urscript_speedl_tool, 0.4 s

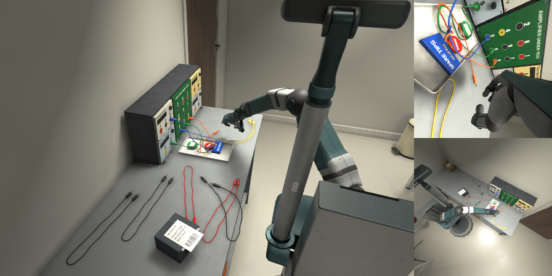R 143 771 1187, 28 85 45, -87 3 49, 12, tips 18 28 107, 18 66 108, 7 43 74. Base. Camera 857, 0 58 81, 100 0 0

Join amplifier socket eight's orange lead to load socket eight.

speedl(in_tool([0.007, 0.217, 0.027, -0.10, -0.01, -0.09]), a=5)
rq_move(223)
set_thumb([0.000, 0.000, 0.000])
set_index([0.000, 0.000, 0.000])
set_middle([0.000, 0.000, 0.000])
set_base([0.000, 0.000, 0.000])
